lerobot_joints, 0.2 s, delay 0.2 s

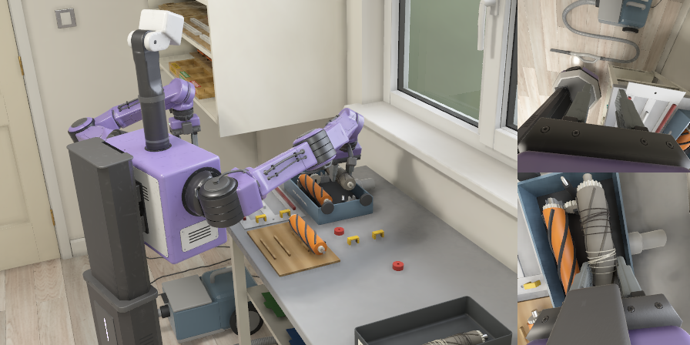R joints 103 6 61 46 -28 -75 -18, 672 -19 95, 12 31 -94, 94 -35 1, 44. L joints 150 99 47 129 -32 -139 -22, 355 382 157, 0 0 -100, 94 -33 0, 42. Torso joints 672. Base. Camera -695 -1432 964, 55 74 -40, 79 -61 -6
{"right_j1.pos": 102.7, "right_j2.pos": 6.1, "right_j3.pos": 61.1, "right_j4.pos": 46.3, "right_j5.pos": -28.3, "right_j6.pos": -75.2, "right_j7.pos": -17.9, "right_grip.pos": 47, "left_j1.pos": 150.4, "left_j2.pos": 98.6, "left_j3.pos": 47.3, "left_j4.pos": 129.0, "left_j5.pos": -31.9, "left_j6.pos": -138.6, "left_j7.pos": -22.0, "left_grip.pos": 45, "t1.pos": 671.9, "forward.pos": 0.0, "left.pos": 0.0, "turn_left.pos": 0.0}

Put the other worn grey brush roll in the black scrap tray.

{"right_j1.pos": 118.4, "right_j2.pos": 27.6, "right_j3.pos": 52.5, "right_j4.pos": 81.4, "right_j5.pos": -37.2, "right_j6.pos": -63.0, "right_j7.pos": -1.4, "right_grip.pos": 32, "left_j1.pos": 150.4, "left_j2.pos": 98.7, "left_j3.pos": 47.4, "left_j4.pos": 129.1, "left_j5.pos": -31.8, "left_j6.pos": -138.7, "left_j7.pos": -21.9, "left_grip.pos": 45, "t1.pos": 671.9, "forward.pos": 0.0, "left.pos": 0.0, "turn_left.pos": 0.0}
